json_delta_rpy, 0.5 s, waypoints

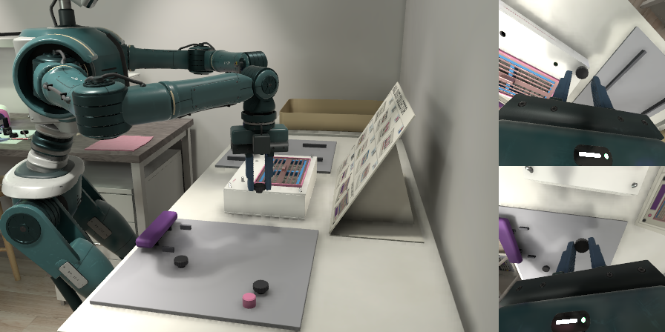R 464 -371 117, -1 0 -100, 100 2 -1, 25. L 495 -7 113, 0 0 -100, -2 100 0, 37. Base. Camera 356 -1273 462, 9 94 -32, 99 -10 -2

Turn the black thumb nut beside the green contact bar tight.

{"right": {"position": {"x": 93.4, "y": 64.6, "z": -1.7}, "rotation": {"roll": 0.1, "pitch": -0.4, "yaw": 18.5}, "grip": 0.00}, "left": {"position": {"x": -0.3, "y": 0.0, "z": -0.2}, "rotation": {"roll": -0.2, "pitch": 0.0, "yaw": -0.1}}, "base": {"forward": 0.0, "left": -0.1, "turn_left": 0.0}}
